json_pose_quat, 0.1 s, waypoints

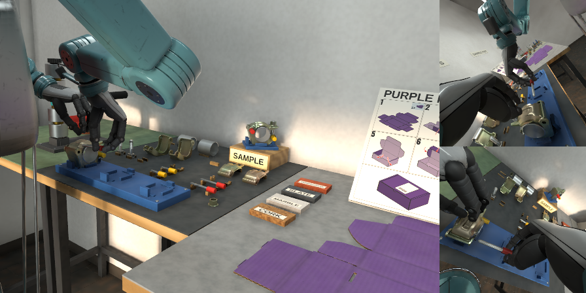R 340 -28 95, -25 9 -96, 94 -23 -27, 6, tips 14 35 124, 22 59 125, 4 53 123. L 366 85 116, 14 -41 -90, -31 85 -44, 4, tips 15 -37 124, 24 -56 125, 6 -56 125. Base. Camera -204 -741 335, 80 54 -25, 57 -82 6
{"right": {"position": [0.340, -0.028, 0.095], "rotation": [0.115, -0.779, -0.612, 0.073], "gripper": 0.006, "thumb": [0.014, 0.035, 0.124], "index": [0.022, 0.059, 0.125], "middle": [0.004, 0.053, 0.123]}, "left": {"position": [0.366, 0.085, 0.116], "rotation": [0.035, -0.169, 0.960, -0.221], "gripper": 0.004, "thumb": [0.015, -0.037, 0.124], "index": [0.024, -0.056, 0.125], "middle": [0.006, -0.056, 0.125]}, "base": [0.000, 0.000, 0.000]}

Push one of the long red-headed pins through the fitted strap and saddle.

{"right": {"position": [0.337, -0.025, 0.071], "rotation": [0.117, -0.779, -0.612, 0.072], "gripper": 0.000, "thumb": [0.015, 0.039, 0.124], "index": [0.021, 0.055, 0.124], "middle": [0.004, 0.052, 0.124]}, "left": {"thumb": [0.015, -0.036, 0.125], "middle": [0.006, -0.057, 0.125]}}
